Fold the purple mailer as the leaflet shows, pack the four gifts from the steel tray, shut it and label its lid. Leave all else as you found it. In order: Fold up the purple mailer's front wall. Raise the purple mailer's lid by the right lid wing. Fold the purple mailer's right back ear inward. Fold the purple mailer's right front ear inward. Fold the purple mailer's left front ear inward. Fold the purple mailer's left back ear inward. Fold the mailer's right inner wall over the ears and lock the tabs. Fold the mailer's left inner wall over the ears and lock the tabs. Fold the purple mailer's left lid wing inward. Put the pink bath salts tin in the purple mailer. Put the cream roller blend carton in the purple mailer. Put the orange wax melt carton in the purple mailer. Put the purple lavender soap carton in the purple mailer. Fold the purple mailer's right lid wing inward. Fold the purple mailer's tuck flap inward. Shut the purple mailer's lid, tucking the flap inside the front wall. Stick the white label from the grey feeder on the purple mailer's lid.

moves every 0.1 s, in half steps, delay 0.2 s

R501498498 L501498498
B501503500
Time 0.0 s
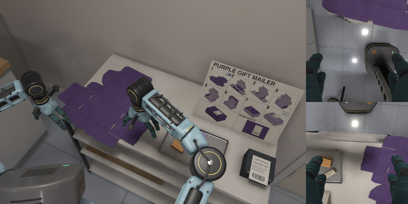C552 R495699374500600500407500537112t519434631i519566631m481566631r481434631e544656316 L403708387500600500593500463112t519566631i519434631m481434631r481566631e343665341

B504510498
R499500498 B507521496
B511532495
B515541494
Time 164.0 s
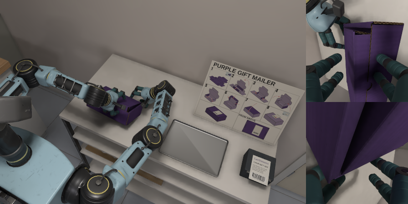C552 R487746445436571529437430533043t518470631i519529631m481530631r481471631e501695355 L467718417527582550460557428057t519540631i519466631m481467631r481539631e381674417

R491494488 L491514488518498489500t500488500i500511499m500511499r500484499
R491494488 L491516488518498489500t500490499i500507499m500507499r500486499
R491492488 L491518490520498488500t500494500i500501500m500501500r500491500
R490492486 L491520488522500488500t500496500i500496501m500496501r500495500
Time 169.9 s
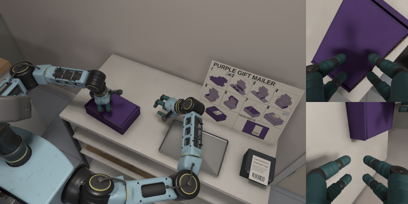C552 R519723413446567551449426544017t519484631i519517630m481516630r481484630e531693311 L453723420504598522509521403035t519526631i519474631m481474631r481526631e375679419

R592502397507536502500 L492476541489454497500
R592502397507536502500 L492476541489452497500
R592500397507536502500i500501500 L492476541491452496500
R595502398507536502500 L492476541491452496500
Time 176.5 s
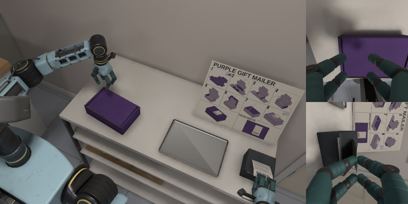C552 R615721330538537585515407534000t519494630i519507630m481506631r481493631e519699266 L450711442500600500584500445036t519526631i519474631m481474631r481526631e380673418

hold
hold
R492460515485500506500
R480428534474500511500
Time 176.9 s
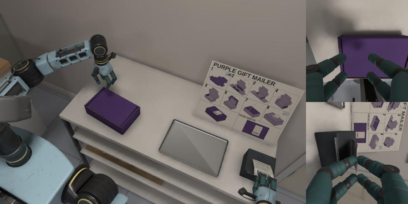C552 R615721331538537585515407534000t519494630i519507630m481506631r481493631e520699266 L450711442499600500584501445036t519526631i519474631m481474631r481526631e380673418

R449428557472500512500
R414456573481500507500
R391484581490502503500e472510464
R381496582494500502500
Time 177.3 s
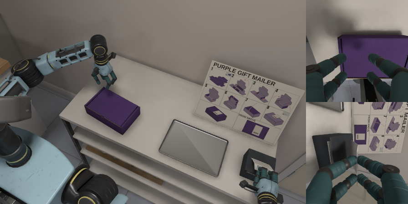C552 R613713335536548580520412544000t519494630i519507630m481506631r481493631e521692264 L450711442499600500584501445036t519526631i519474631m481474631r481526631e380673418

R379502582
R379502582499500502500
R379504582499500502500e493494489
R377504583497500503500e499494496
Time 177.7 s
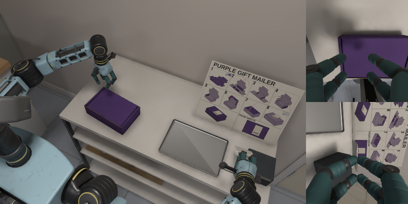C552 R595711348536553577521415548000t519494630i519507630m481506631r481493631e516693258 L450711442499600500584501445036t519526631i519474631m481474631r481526631e380674418

R377504583497498503500e508492506
R377504583497498503500e519482516
R379504582e528474526
R379504582497500503500e536464534
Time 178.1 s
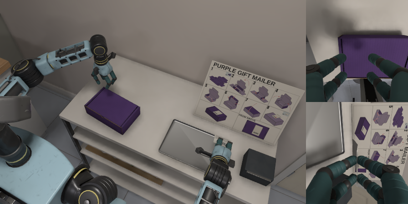C552 R575712362536555575523416550000t519494630i519507630m481506631r481493631e515692256 L450711442499600500584501445036t519526631i519474631m481474631r481526631e380674418

R381502582e545446544
R381504582497500503500
R379506582497500503500
R377504583
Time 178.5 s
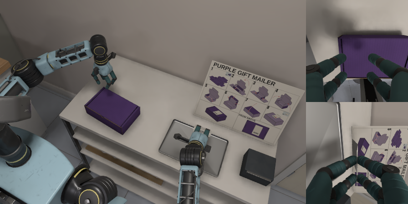C552 R556713376536557574524418552000t519494630i519507630m481506631r481493631e521686261 L450711442499600500584501445036t519526631i519474631m481474631r481526631e380673418

R377504581499500502500
R378504578499500502500
R375504575499502502500
R374504571500502500500
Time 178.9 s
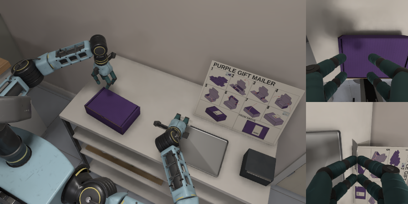C552 R536715391535559573524419553000t519494630i519507630m481506631r481493631e530676275 L450711442499600500584501445036t519526631i519474631m481474631r481526631e380674418

R368504564504502499500
R367502559506504498500e489460658
R362502549508504498500e473468661
R360502542509506495500e455478665
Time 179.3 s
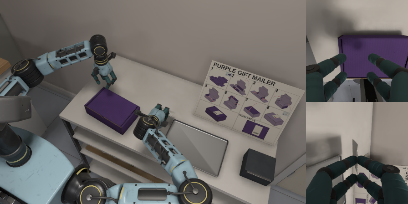C552 R516716403536559572525419553000t519494630i519507630m481506631r481493631e534667299 L450711442499600500584501445036t519526631i519474631m481474631r481526631e380674418

R356504535513506494500e442490661
R354504529514508492500r500506497
R352504521516508491500e407510653
R353504515518508491500e384512647
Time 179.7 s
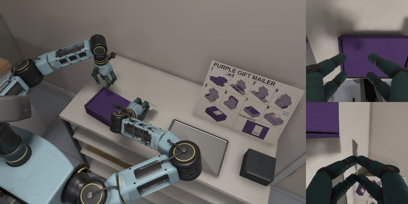C552 R494716411540555573525416548000t519494630i519507630m481506631r481493631e528662326 L450711442499600500584501445036t519526631i519474631m481474631r481526631e380674418

R352504511518508491500e372518632
R359504509518508491500e370528611
R398502505512506493500e402524574
R444500500
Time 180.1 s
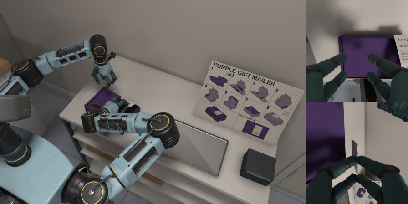C552 R470717415547545576523411539000t519494630i519507630m481506631r481494630e511664351 L450711443499600500584500445036t519526631i519474631m481474631r481526631e380673418

hold
hold
hold
hold
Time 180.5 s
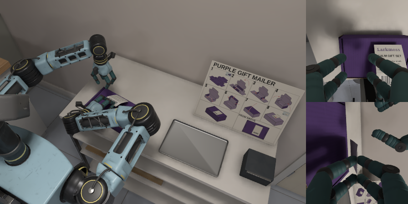C552 R457717416551539577521408533000t519494630i519507630m481506631r481494630e499667360 L450711443500600500584500445036t519526631i519474631m481474631r481526631e380673418

hold
hold
R501500498 L501498498
hold
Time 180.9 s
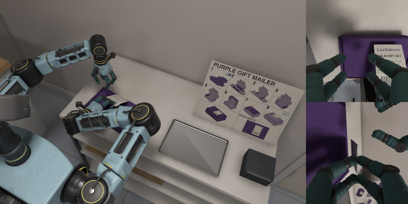C552 R457717416551539577521408533000t519494630i519507630m481506631r481494630e499667360 L450711443500600500584500445036t519526631i519474631m481474631r481526631e380673418

R502500499
hold
hold
hold
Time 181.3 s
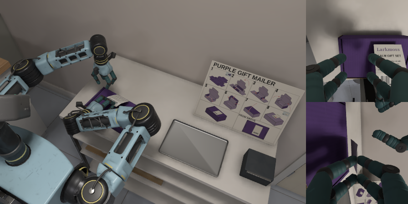C552 R458717416550539577521408533000t519494630i519507630m481506631r481494630e499667360 L450711443500600500584500445036t519526631i519474631m481474631r481526631e380673418

R498518494497500503500 L524520483
R495538489491500506500 L547542469
R494548485486500510500 L567562455
R494546485483500513500 L571568450
R493538488481500513500 L566572445
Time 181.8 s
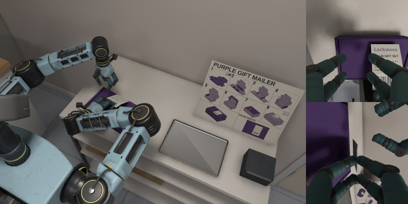C552 R457720415550541576522409535000t519494630i519507630m481506631r481494630e499668360 L453714441500600500584500445036t519526631i519474631m481474631r481526631e383674417

R493530489481500513500t500502499i500497499m500496498r500505498 L556572446
R494522493481500513500t500501500i500499500m500499500r500502500 L534566458
R497514497484500510500t500499500i500501500m500501500r500499500e511502493 L516556473
R498508499489500507500t500497500i500503500m500503500r500497500e507498496 L503544487e498518499
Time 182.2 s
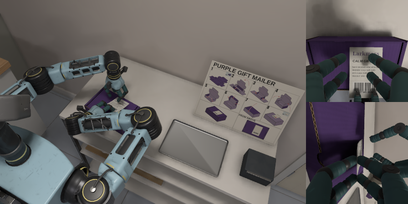C552 R456727413547553571529415544000t519494630i519507630m481507631r481494630e500672359 L465726432499600500584501445036t519526631i519474631m481474631r481526631e391679413

R498504499t500495500i500505500m500505500r500495500e504498499 L498534494499500498500
Rt500487500i500510500m500511500r500487500e502498499 L498520499e500504500
Rt500487499i500509500r500487499
Rt500490499r500489499 Lr500501500
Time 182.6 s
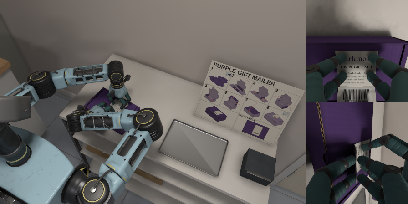C552 R456730413544560567533420550003t519490631i519510631m481509631r481490631e502673359 L467734429500600500584500445035t519526631i519474631m481474631r481525631e392683412

R499498498t500494499r500493499
Ri500499500m500499500r500498500 Lt499500501i500500501
Rt500505499i500493498m500493498r500508498
R497498495t500507499r500510498
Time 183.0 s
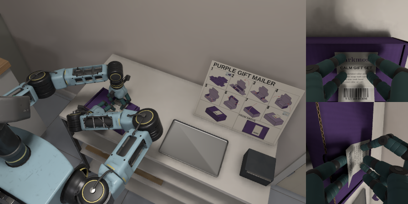C552 R456730413544560567533420550026t519476631i519518631m481518631r481476631e502673359 L467734429501600500584500445035t519526631i519474630m481474631r481526631e392683412

R496498493 Lt500501501
R494498491
R493496489t500503500i500498500m500498500r500505499
R493496488m500498500 Li500499502
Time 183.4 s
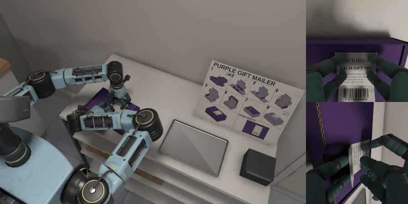C552 R456730413544560567533420550016t519480630i519512629m481512629r481482630e502673359 L467734429501600501584499445035t518526631i519474631m481474631r481526631e392683412

R493496488
R493496489
R493496489i500503501m500503501r500503499
R496498493t500498501i500509502m500509502r500496501
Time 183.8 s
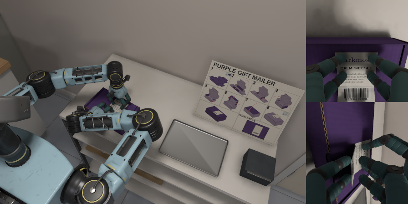C552 R455730412544560567533420550011t519483630i519510629m481510629r481482631e502673359 L467734429501600501584500445035t518526631i519475631m481474631r481526631e392683412

R497500495
Rt500498501 Li500498501
Lt501501500
R499500498
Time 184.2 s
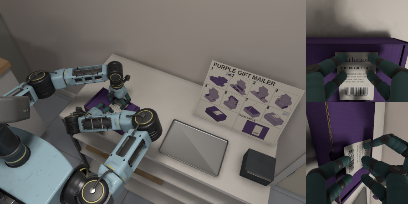C552 R454730410544560567533420550018t519482631i519516631m481516631r481483631e501673359 L467734429501600501584500445035t518526631i519475631m481474631r481526631e392683412

hold
R500500500 L500500500500500500500
Li500497501
hold
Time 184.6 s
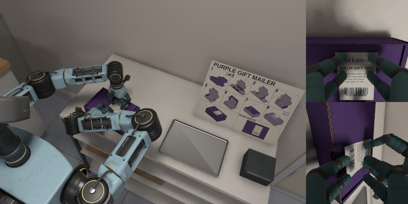C552 R454730410544560567533420550022t519481631i519519631m481519631r481481631e501673359 L467734429501600501584500445035t519526631i519475631m481474631r481526631e392683412

hold
hold
R483484474497500503500 L496490499498500501500t499500500
R468468451493500504500t500494500i500506500m500506500r500494500e493490504 L490480494496500501500i500498500
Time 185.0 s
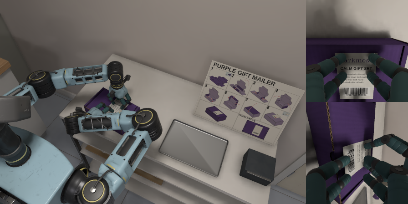C552 R454730410544560567533420550022t519481631i519519631m481519631r481481631e501673359 L467734429501600502584500445036t519527631i519474632m481474631r481526631e392683412

R459448439486500508500t500491500i500509500m500509500r500491500e493464504 L476474471
R462438442482500511500e492440500 L460478442i500501499
R475450459484500509500m500505500e495446497 L451494426498500501500
R486472477e497464497 L452514428
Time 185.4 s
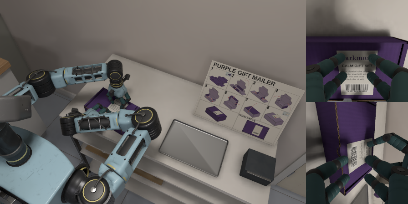C552 R451726405542563565535422553031t519476631i519523631m481523631r481477631e500671360 L466732428500600500584500445038t518527631i519472632m481474631r481526631e391683413

Re498486499 L468530451
L483536474
L493528489
L497512495
